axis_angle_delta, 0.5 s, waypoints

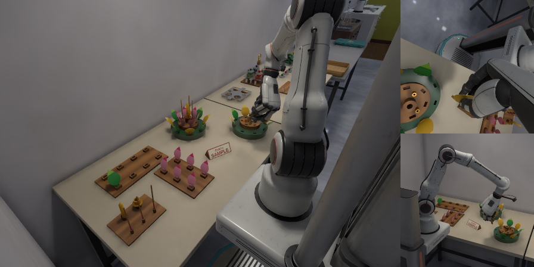R 356 -348 164, 53 17 -83, -82 37 -45, 0, tips 21 56 176, 33 76 178, 9 76 177, -14 60 79, -31 59 72. Base. Camera -41 508 698, 53 -62 -57, -76 -65 -1

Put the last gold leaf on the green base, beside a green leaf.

position: -2.1 -3.4 -5.6; rotation: 0.03 0.02 -1.00 15.5; thumb: 0.1 1.1 -0.3; index: -0.1 -0.5 -0.2; middle: 0.0 -0.5 -0.2; ring: 0.0 0.0 0.0; little: 0.1 0.0 0.0
